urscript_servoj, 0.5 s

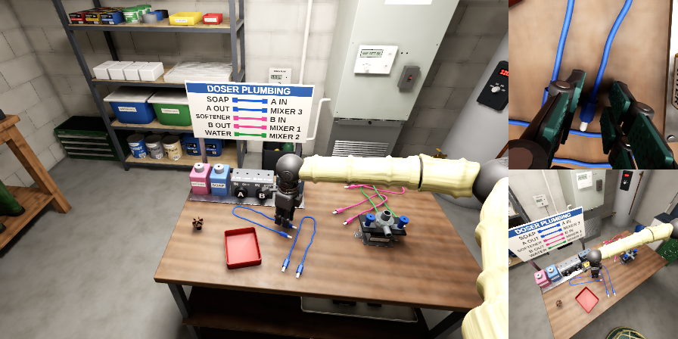R joints 85 52 79 110 82 77 9, 686 -223 36, 0 0 -100, 77 -63 -1, 29. Torso joints 733. Camera 135 -16 732, 76 -13 -63, -17 -98 0
servoj([1.4767, 0.9003, 1.3818, 1.9179, 1.4280, 1.3447, 0.1552])
rq_move(189)
set_torso([0.733])

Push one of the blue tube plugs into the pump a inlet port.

servoj([1.4674, 0.9004, 1.3734, 1.9149, 1.4159, 1.3308, 0.1553])
